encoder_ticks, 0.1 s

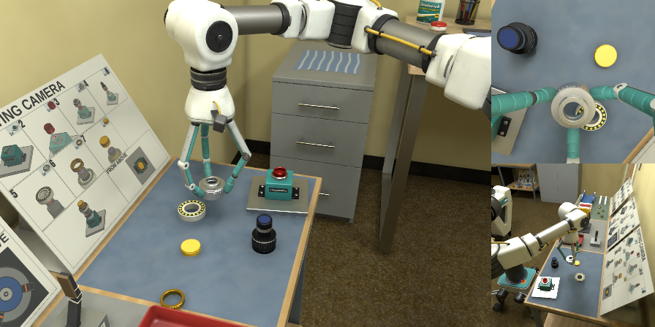R joints 103 47 -87 97 -86 96 -130, 554 -169 108, 2 1 -100, 100 0 2, 43, tips 0 -28 199, 24 14 199, -25 14 199. Torso joints 246. Base. Camera 319 485 582, 21 -82 -52, -97 -25 0
3219,2581,1059,3150,1065,3135,572,43,0,-28,199,24,14,199,-25,14,199,246,0,0,2048

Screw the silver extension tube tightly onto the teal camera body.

3215,2729,1070,3260,1078,3153,399,29,0,-14,196,7,3,194,-7,4,194,246,0,0,2048
